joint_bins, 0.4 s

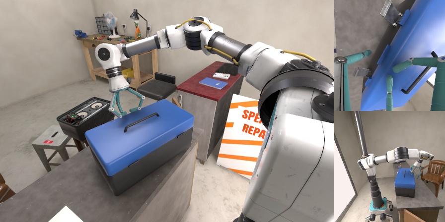R joints 108 27 -120 68 -52 89 48, 557 -101 146, -35 10 -93, -90 26 36, 54, tips 0 -68 199, 14 8 146, -13 8 146. Torso joints 335. Base. Camera 97 286 584, 47 -69 -55, -83 -56 -1

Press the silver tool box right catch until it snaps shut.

126 96 130 93 120 120 129 79 128 128 128 128 128 128 128 128 128 128 128 128 128
